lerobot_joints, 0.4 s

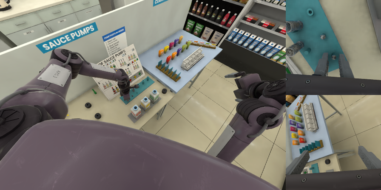R joints 6 -2 9 135 18 -102 23, 494 -289 1192, 64 0 -77, -58 -65 -49, 110. L joints 72 36 -124 73 -44 -2 70, 469 270 810, 0 0 -100, -86 -50 0, 23. Torso joints 886. Base. Camera 119 22 1580, 47 15 -87, 31 -95 0
{"right_j1.pos": 6.3, "right_j2.pos": -1.9, "right_j3.pos": 8.9, "right_j4.pos": 134.8, "right_j5.pos": 17.7, "right_j6.pos": -101.5, "right_j7.pos": 23.4, "right_grip.pos": 100, "left_j1.pos": 72.4, "left_j2.pos": 36.5, "left_j3.pos": -123.5, "left_j4.pos": 73.0, "left_j5.pos": -43.9, "left_j6.pos": -2.1, "left_j7.pos": 70.4, "left_grip.pos": 21, "t1.pos": 886.2, "forward.pos": 0.0, "left.pos": 0.0, "turn_left.pos": 0.0}

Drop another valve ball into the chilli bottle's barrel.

{"right_j1.pos": 6.3, "right_j2.pos": -1.9, "right_j3.pos": 8.9, "right_j4.pos": 134.8, "right_j5.pos": 17.7, "right_j6.pos": -101.5, "right_j7.pos": 23.4, "right_grip.pos": 100, "left_j1.pos": 72.3, "left_j2.pos": 36.4, "left_j3.pos": -123.5, "left_j4.pos": 72.8, "left_j5.pos": -43.9, "left_j6.pos": -2.0, "left_j7.pos": 70.3, "left_grip.pos": 8, "t1.pos": 886.3, "forward.pos": 0.0, "left.pos": 0.0, "turn_left.pos": 0.0}
